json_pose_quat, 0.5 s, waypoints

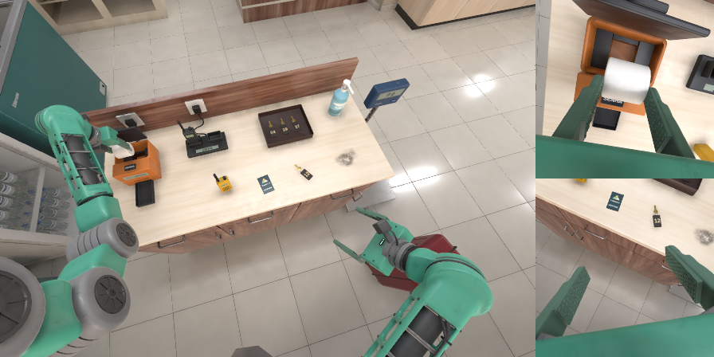R 457 -98 294, 16 62 -77, 98 0 20, 104. L 207 745 189, 14 19 -97, 81 -59 0, 54. Base. Camera 245 35 877, 30 23 -93, 61 -79 0
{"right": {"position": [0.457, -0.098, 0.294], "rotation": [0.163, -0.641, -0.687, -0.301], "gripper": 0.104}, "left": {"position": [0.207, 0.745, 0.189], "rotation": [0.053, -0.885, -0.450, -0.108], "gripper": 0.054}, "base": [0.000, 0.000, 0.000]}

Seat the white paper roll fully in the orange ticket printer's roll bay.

{"left": {"position": [0.204, 0.755, 0.189], "rotation": [0.054, -0.887, -0.445, -0.109], "gripper": 0.044}}
